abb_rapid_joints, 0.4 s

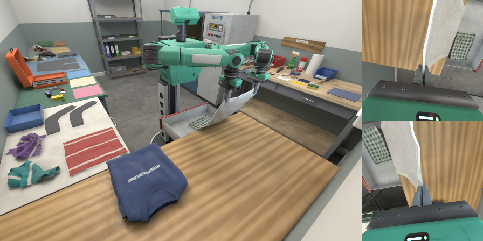R joints 111 27 -103 86 -73 88 -33, 646 -116 1151, 4 -1 -100, 100 0 4, 3. L joints 103 30 -92 87 98 -93 -33, 648 136 1134, 4 0 -100, -100 0 -4, 3. Torso joints 675. Base. Camera 1130 -772 1555, -66 49 -58, 58 81 3
T_ROB_R: MoveAbsJ [111.2,26.8,-102.6,85.8,-73.3,87.9,-33.1], vmax, fine, tool0;
T_ROB_R: g_MoveTo 2.8;
T_ROB_L: MoveAbsJ [102.5,30.3,-92.1,87.3,98.5,-93.4,-33.2], vmax, fine, tool0;
T_ROB_L: g_MoveTo 3.2;
Set_torso [675.2];
Set_base [0.0,0.0,0.0];

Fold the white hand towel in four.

T_ROB_R: MoveAbsJ [107.7,23.2,-103.6,76.3,-77.4,84.4,-38.5], vmax, fine, tool0;
T_ROB_R: g_MoveTo 0.6;
T_ROB_L: MoveAbsJ [99.9,26.5,-93.1,77.6,93.7,-89.5,-39.2], vmax, fine, tool0;
T_ROB_L: g_MoveTo 0.7;
Set_torso [676.1];
Set_base [0.1,0.0,0.0];
